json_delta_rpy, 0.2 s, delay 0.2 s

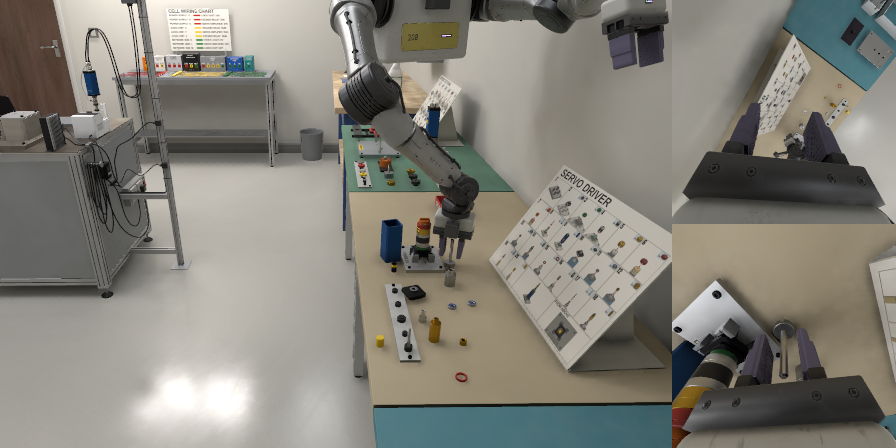R 411 -156 44, 0 0 -100, 80 60 0, 32. L 713 -75 538, 36 -3 -93, -13 -99 -2, 55. Base. Camera 1199 -976 633, -78 47 -42, 51 86 0

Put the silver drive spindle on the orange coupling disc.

{"right": {"grip": 0.00}}
